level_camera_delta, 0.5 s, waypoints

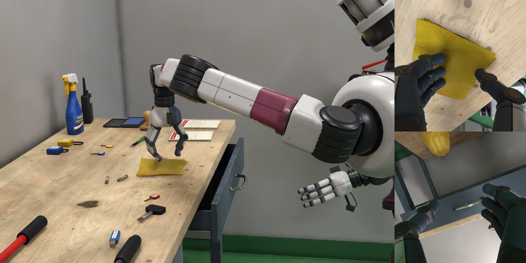R 327 696 1671, -92 38 8, -20 -29 -94, 68, tips 0 -44 145, 23 42 147, 0 42 147, -23 42 147. L -109 508 1593, 0 100 0, 94 0 33, 46, tips 0 33 145, 23 -31 146, 0 -31 146, -23 -31 146. Camera 1451, -1 27 96, 100 4 0

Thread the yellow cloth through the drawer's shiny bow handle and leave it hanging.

R500500500500500500501t500500500i500500500m500500500r500500500 L517510511499462501501t500500500i500500500m500500500r500500500
